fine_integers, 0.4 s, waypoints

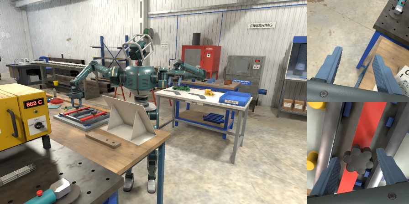R 135 -559 98, 0 0 -100, 0 100 0, 58. L 535 290 396, 83 -17 -53, -19 -98 2, 49. Base. Camera 1697 238 619, -96 -6 -28, -7 100 2
13521,-55850,9823,-46,31379,6,5824,53482,28994,39596,26500,-2418,14617,4934,0,0,0

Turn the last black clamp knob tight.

13505,-55841,9521,-8812,30054,123,5823,53450,28995,39595,26501,-2419,14615,4934,8,-8,-1
